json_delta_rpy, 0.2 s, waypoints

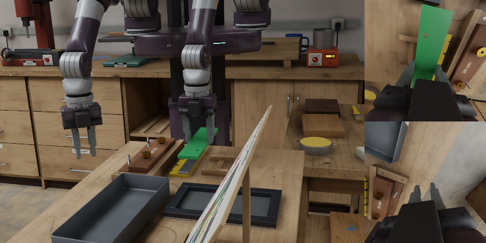R 564 -306 91, 0 0 -100, 33 -94 0, 27. L 471 -11 84, -1 1 -100, -27 -96 0, 53. Base. Camera 1640 -25 478, -96 -3 -28, -1 100 -5

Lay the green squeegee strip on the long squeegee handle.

{"right": {"position": {"x": -0.5, "y": -0.5, "z": -0.6}, "rotation": {"roll": 0.1, "pitch": 0.3, "yaw": -0.1}}, "left": {"position": {"x": -38.2, "y": -140.5, "z": 0.0}, "rotation": {"roll": -0.5, "pitch": -0.4, "yaw": -0.3}, "grip": 0.47}, "base": {"forward": -0.2, "left": -0.5, "turn_left": 0.0}}
